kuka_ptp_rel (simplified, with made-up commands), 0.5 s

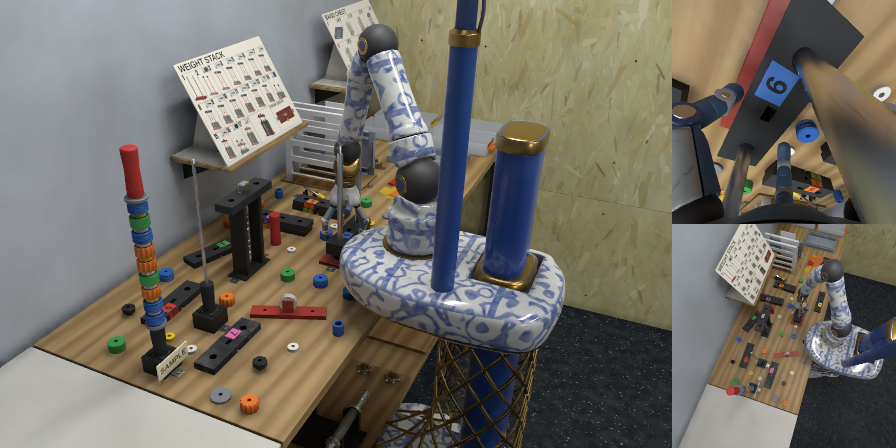R joints 36 30 4 135 -3 12 -31, 341 -170 67, 5 -1 -100, 100 4 5, 93, tips 0 -55 147, 47 27 146, -47 27 146. Torso joints 587. Base. Camera -392 1320 955, 40 -79 -46, -89 -45 0

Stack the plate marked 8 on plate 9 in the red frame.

PTP_REL {A1 2.38, A2 -12.23, A3 2.34, A4 0.29, A5 1.60, A6 11.96, A7 -1.48}
GRIP(120.4)
SET_thumb({thumb_x 0.0, thumb_y -8.8, thumb_z 0.1})
SET_index({index_x 6.6, index_y 4.0, index_z 0.2})
SET_middle({middle_x -6.8, middle_y 4.4, middle_z 0.2})
